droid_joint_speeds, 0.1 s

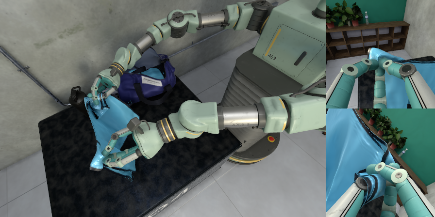R joints 95 30 -117 40 27 30 145, 851 -248 381, 84 53 -9, 54 -83 18, 25, tips 0 15 138, 2 -18 138, 27 6 130. L joints 109 4 -126 52 -156 29 32, 857 12 447, 96 -22 -18, -11 -87 49, 0, tips 0 5 147, 4 -9 146, -4 -4 148. Torso joints 215. Camera 766 204 834, -22 -50 -83, -85 52 -9

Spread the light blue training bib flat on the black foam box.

[0.00, -0.02, -0.01, -0.03, -0.01, 0.01, 0.01, 0.67, 0.000, 0.000, 0.000, 0.000, 0.000, 0.000, 0.000, 0.000, 0.000, -0.03, -0.01, 0.03, -0.07, 0.04, -0.04, -0.05, 0.64, 0.000, 0.000, 0.000, 0.000, 0.000, 0.000, 0.000, 0.000, 0.000, 0.000]
